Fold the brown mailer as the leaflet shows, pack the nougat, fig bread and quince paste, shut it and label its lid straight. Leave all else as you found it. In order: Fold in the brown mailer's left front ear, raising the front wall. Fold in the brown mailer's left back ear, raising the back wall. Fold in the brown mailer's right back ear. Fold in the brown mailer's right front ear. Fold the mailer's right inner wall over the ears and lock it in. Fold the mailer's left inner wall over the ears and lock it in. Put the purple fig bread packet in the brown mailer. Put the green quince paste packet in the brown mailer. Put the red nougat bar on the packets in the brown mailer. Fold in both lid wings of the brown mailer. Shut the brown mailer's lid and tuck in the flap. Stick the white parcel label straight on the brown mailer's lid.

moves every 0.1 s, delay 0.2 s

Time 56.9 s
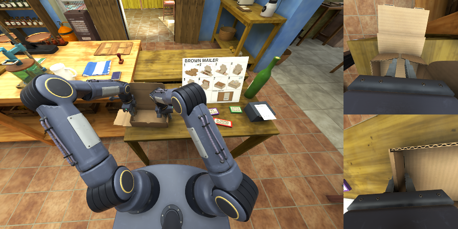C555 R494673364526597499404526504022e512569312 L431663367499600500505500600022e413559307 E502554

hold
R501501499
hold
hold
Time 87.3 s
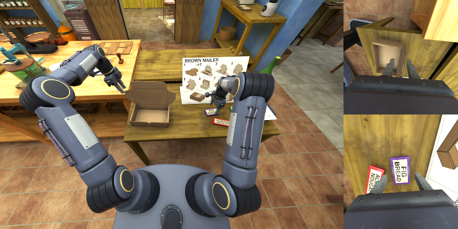C555 R575665378500600500480500598078e560561315 L423625385527596499498502600034e411560306 E502554

hold
L500499499500500500500
hold
hold
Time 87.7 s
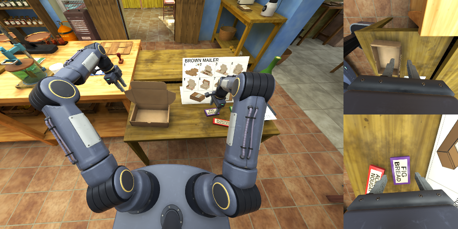C555 R575665378500600500480500598078e560561315 L424625387527596498504501600034e411563309 E502554

hold
hold
R500499498
R500498498
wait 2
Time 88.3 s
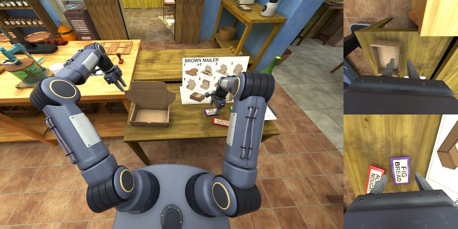C555 R574665378500600500480500598078e560561315 L423625387527596498504501600034e411563309 E502554

hold
R501512499500501500497
R502524499
R501526499
R500520499
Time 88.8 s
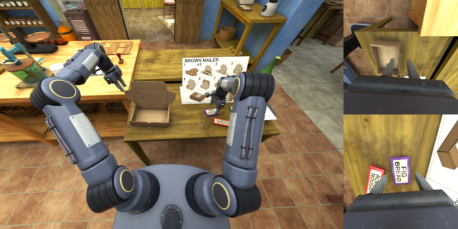C555 R575667378500600500480500598078e560561316 L423625387527596498504501600034e411563309 E502554

R500511499501500500497
hold
hold
R501499499500500500497
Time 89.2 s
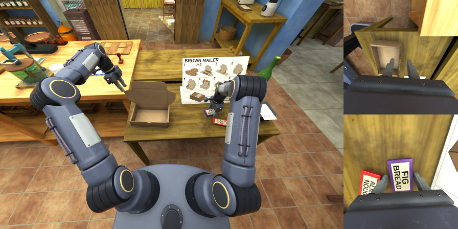C555 R575676377500600500481500598072e561566319 L423625387527596498504501600034e411563309 E502554

hold
R500499499500500500497
hold
R500499499500499500497
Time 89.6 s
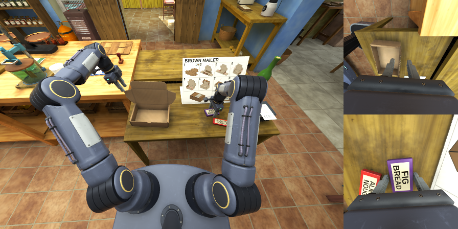C555 R575676377500600500481500598069e561566319 L423625387527596498504501600034e411563309 E502554

hold
R501499499500500500497
hold
R500499499500500500497
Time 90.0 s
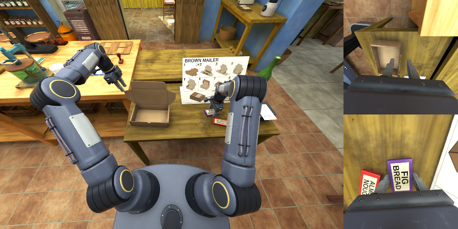C555 R575676378500600500480500598063e561566319 L423625387527596498504501600034e411563309 E502554

hold
hold
hold
R497481498
R492465497
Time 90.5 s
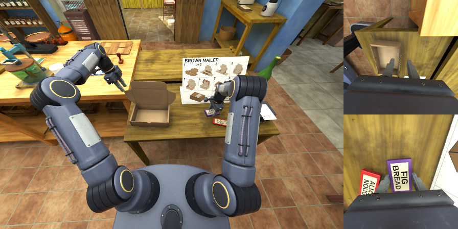C555 R575676377500600500480500598059e561566319 L423625387527596498504501600034e411563309 E502554

R480467493501494500500
R467479489500488501500 L500499498
R457487487500485500500
R451489485500484500500
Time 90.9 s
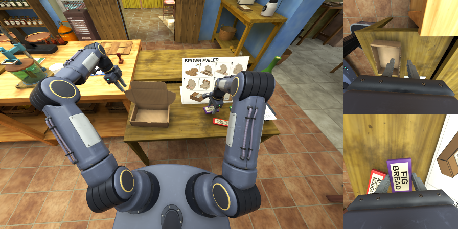C555 R568664376500600501474499597059e558559314 L423625387527596498504501600034e411563309 E502554

R448489484500483500500
R450489485500484500500
R450490485500484500500
R448490484499483500500
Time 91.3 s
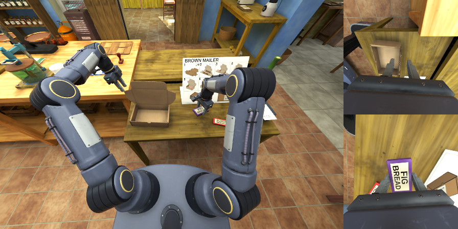C555 R547660370500600501452500587059e551552308 L423625387527596498504501600034e411563309 E502554

R450490485499484500500
R450491487500484501500
R448493492500483501500
R447496497500483500500
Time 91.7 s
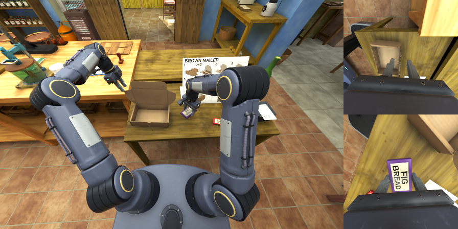C555 R525656364500600500431500573059e542549304 L423625387527596498504501600034e411563309 E502554

R448498501500484500500
R447499503500484500500
R448499504500484501500
R448499503500484501500
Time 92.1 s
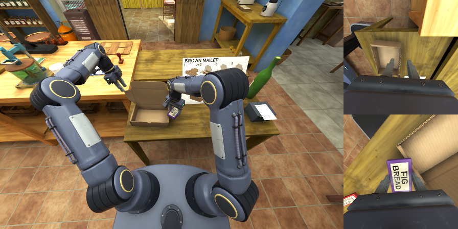C555 R501655363500600500415501553059e532551304 L423625387527596498504501600034e412563309 E502554

R448499503501484500500
R447499504501483500500
R448499504500483501500
R450500503500485501500
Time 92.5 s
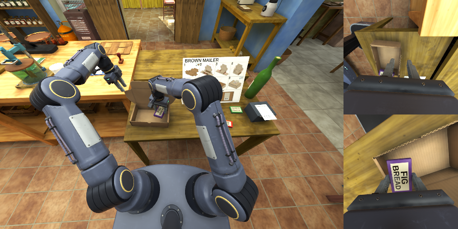C555 R477655365501600500405501530059e520559307 L424625387527596498504501600034e412563309 E502554

R456505503500487501500
R465509502500489500500
R480507500501493500500
R495501499501498501500
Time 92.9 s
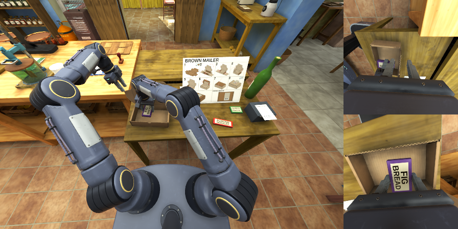C555 R457656366500600499400500508059e508572310 L424625387527596498504501600034e412563309 E502554

hold
hold
R501499499
hold
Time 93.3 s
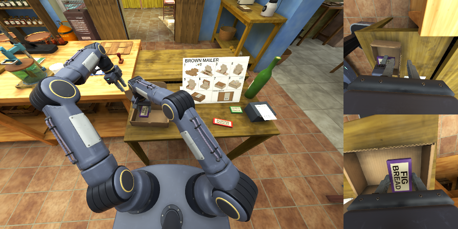C555 R453657366500600500400500504059e505577311 L424625387527596498504501600034e412563309 E502554

R501508500
R501525500
R502534500
R501533500
R501524499
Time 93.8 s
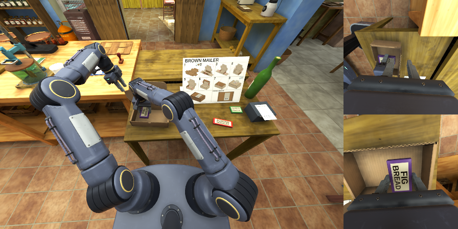C555 R453663367500600500400500505059e504579312 L424625387527596498504501600034e412563309 E502554

R501515499
R501507499500500500509
hold
hold
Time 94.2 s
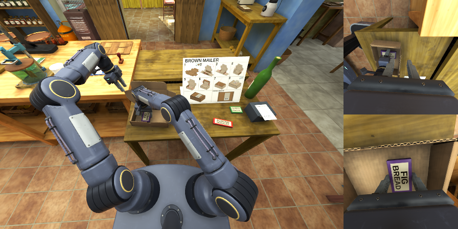C555 R453674367500600500400500505059e503585313 L424625387527596498504501600034e412563309 E502554

hold
hold
hold
hold
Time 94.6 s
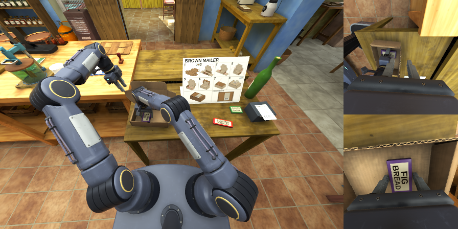C555 R453675367500600500400500505068e503586314 L424625387527596498504501600034e412563309 E502554

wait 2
R501477499501495500500
R502455499501489500500
R507448498500487500500
R514456497499487500500
R530473496500487500500
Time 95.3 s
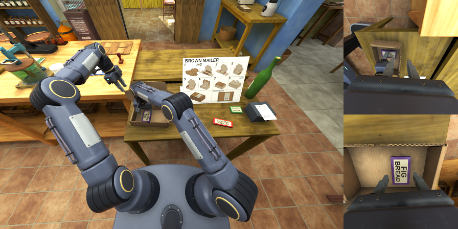C555 R454663367500600501400500494068e504580312 L424625387527596498504501600034e412563309 E502554

R546491495500487500500
R554500494500487500500
R554501494500488500500
R552500494500488499500
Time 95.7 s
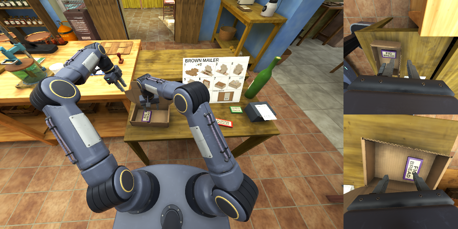C555 R468654366500600500403500474068e515567311 L424625387527596498504501600034e412563309 E502554

R552500494500488499500
R554500494500487500500
R554500494499487500500
R553500494499488500500
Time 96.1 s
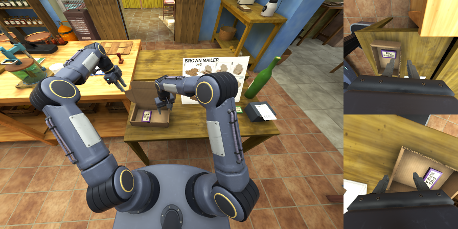C555 R491654364500600501410500457068e531557309 L424625387527596498504501600034e412563309 E502554

R553500495500488499509
R552500498500488500500
R552501501500488500500
R553502506500488500500
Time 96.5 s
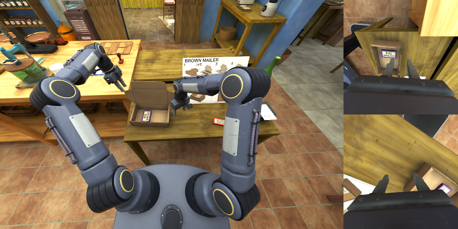C555 R514655362500600500420500440068e546551307 L423625387527596498504501600034e411563309 E502554

R552503508500488499500
R552503509500487499500
R552503510500487500500
R552503510500488500500
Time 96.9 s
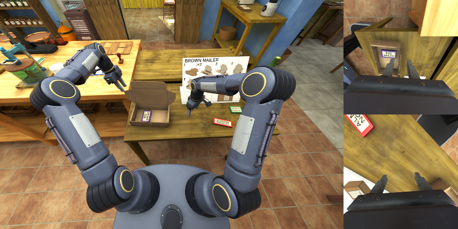C555 R537656365500600500432500426077e560551306 L423625387527596498504501600034e411563309 E502554

R552503510500488500500
R551503509500487500500
R552503510501487500500
R551503510501488500500
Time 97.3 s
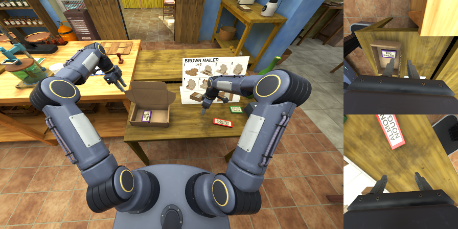C555 R559657370500600500448499415077e572554306 L423625387527596498504501600034e411563309 E502554

R551503510500488499500
R551503509500487499500
R551503509500487500500
R551503510501488500500
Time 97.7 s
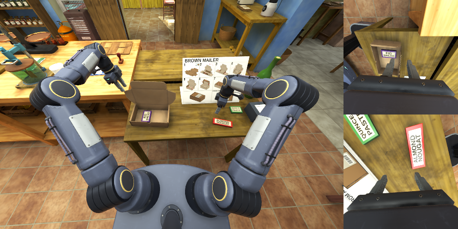C555 R582659375500600500465500406077e582560307 L423625387527596498504501600034e411563309 E502554

R552503510501488500500
R551503510500487500500
R549504509500488500500
R544509508501489500500
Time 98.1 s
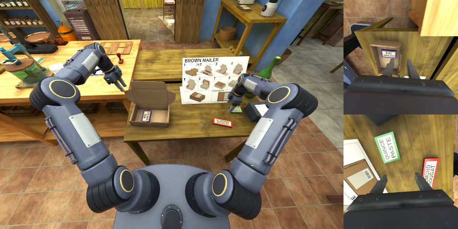C555 R605661379500600500483500401077e592568308 L423625387527596498504501600034e411563309 E502554

R536512506501491499500
R520508503500495499500
hold
hold
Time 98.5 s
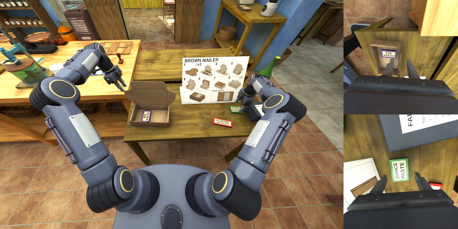C555 R622665383500600500498500400077e598581311 L423625387527596498504501600034e411563309 E502554

R499499499
hold
hold
hold
R499499500
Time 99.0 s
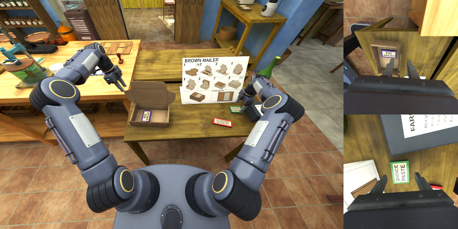C555 R623665383500600500499500400077e598582312 L423625387527596498504501600034e411563309 E502554

hold
hold
hold
R498511499500500500497
R497523499
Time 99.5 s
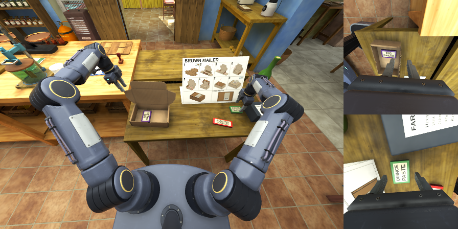C555 R622665383500600500499500400077e598583312 L423625387527596498504501600034e411563309 E502554

R498526498
R499519499
R499510499501500500497
R500502499
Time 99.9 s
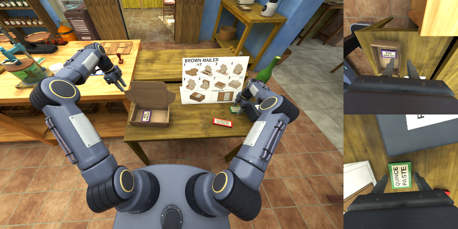C555 R622674383500600500499500400074e598586314 L423625387527596498504501600034e411563309 E502554

hold
R500499499500500500497
hold
R500499499500500500497
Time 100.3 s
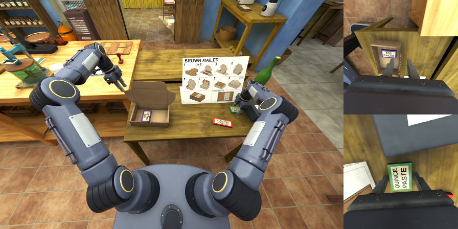C555 R622676383500600500499500400068e599587314 L423625387527596498504501600034e411563309 E502554

hold
R499499498500500500497
hold
R500499499500500500497
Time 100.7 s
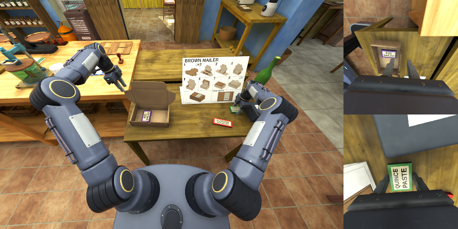C555 R622676383500600500499500400062e599587314 L423625387527596498504501600034e411563309 E502554

hold
R500499499500500500497
hold
hold
hold
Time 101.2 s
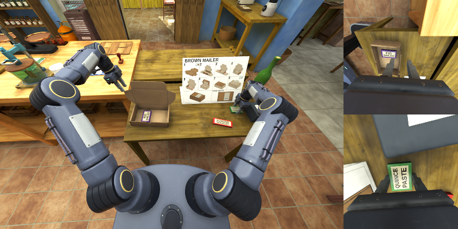C555 R622676383500600500499500400059e599587314 L423625387527596498504501600034e411563309 E502554

R497481498
R492466497500501500500
R481468495500506500500
R469482492500511500500
R459489491500514500500
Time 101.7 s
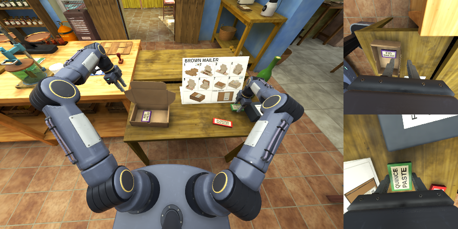C555 R619667383500600500497500400059e598582312 L423625387527596498504501600034e411563309 E502554

R453493490500515500500
R449494489500515500500
R450494488500515500500
R450494488500516500500
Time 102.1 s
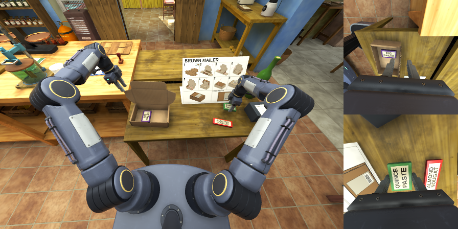C555 R601663379500600500476500403059e592570309 L423625387527596498504501600034e411563309 E502554

R449494488500516500500
R450493488500515500500
R450493488500515501500
R449494488500516501500
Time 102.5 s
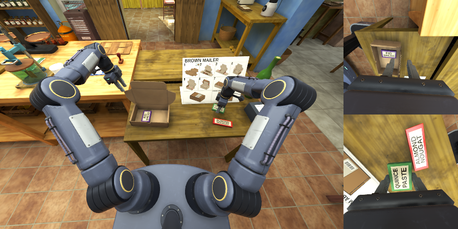C555 R579661374501600501454501411059e583561308 L423625387527596498504501600034e411563309 E502554

R450494489500516500500
R451494489500516500500
R451494489499516501500
R451494489499515501500
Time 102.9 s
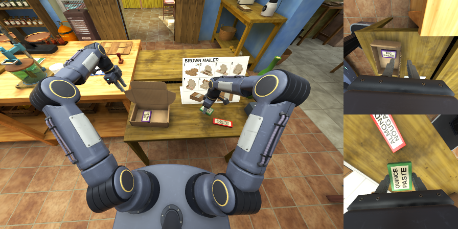C555 R557658370501600501434501425059e572554307 L423625387527596498504501600034e411563309 E502554

R450494488500515500500
R451494488500516500500
R450494489500516500500
R452495492500515500500
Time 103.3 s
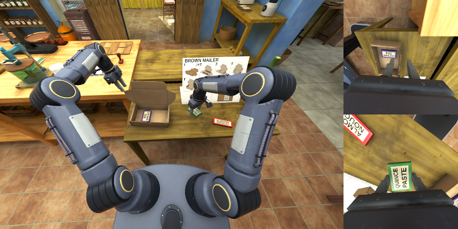C555 R535656365500600500418500442059e560551306 L423625387527596498504501600034e411563309 E502554

R452496495500515501500
R452498498500515501500
R450499502500515500500
R448499504500516500500
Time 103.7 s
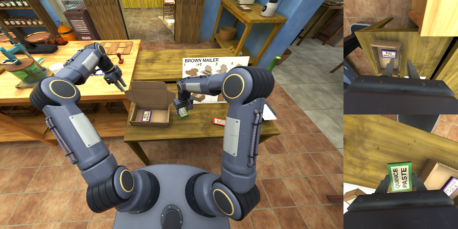C555 R514655362500600500407500463059e547550306 L423625387527596498504501600034e411563309 E502554

R449499504500516500500
R450499504501515501500
R451500504501515501500
R457505504500514500500
